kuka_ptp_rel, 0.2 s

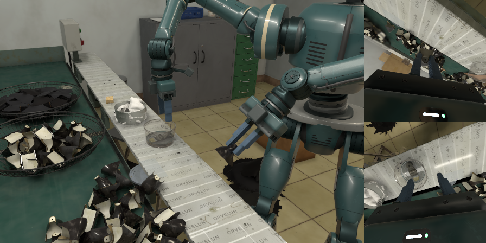R joints 5 118 -33 116 -70 57 -128, 298 -468 880, -3 5 -100, 68 73 1, 60. L joints 103 -3 -113 97 -125 41 -80, 440 -189 904, 43 -53 -73, 48 82 -31, 19. Torso joints 342. Camera 1084 -10 1278, -81 -41 -42, -45 89 1

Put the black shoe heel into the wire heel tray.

R: PTP_REL {A1 -10.59, A2 -3.41, A3 16.83, A4 -0.71, A5 -1.36, A6 5.42, A7 14.61}
R: GRIP(61.7)
L: PTP_REL {A1 -1.44, A2 -1.12, A3 0.53, A4 3.81, A5 -11.27, A6 1.60, A7 3.58}
L: GRIP(0.5)
